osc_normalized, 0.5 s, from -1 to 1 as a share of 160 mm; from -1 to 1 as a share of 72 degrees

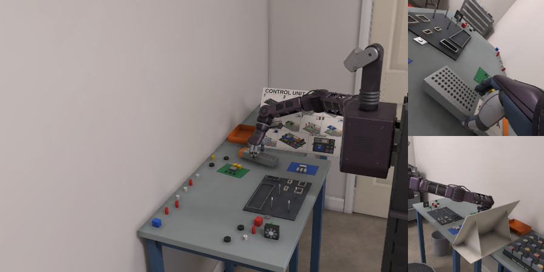R 542 -304 35, 0 0 -100, 25 97 0, 45, tips 13 9 105, 20 67 105, 5 67 105, -8 34 52, -18 33 47. Base. Camera -75 1490 992, 41 -82 -41, -90 -42 -5

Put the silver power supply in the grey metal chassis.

[-0.221, 0.588, 0.195, -0.004, -0.002, -0.312, 0.24, 0.000, 0.000, 0.000, 0.000, 0.000, 0.000, 0.000, 0.000, 0.000, 0.001, 0.002, -0.017, -0.001, 0.000, -0.013, 0.000, 0.000, 0.000]
